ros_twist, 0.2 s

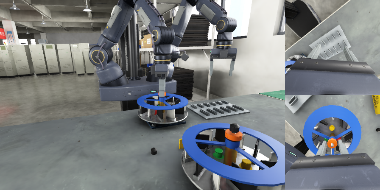R 390 24 122, 0 0 -100, 88 -47 0, 39. L 332 367 171, 0 0 -100, 62 78 0, 77. Base. Camera 975 -228 296, -92 26 -28, 28 96 -3

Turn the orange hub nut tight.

right_twist: {linear: {x: -0.003, y: -0.001, z: 0.001}, angular: {x: 0.00, y: 0.00, z: 2.05}}
right_gripper: {position: 0.039}
left_twist: {linear: {x: 0.000, y: 0.000, z: 0.000}, angular: {x: 0.00, y: 0.00, z: 0.00}}
left_gripper: {position: 0.077}
cmd_vel: {linear: {x: 0.000, y: 0.000}, angular: {z: 0.00}}
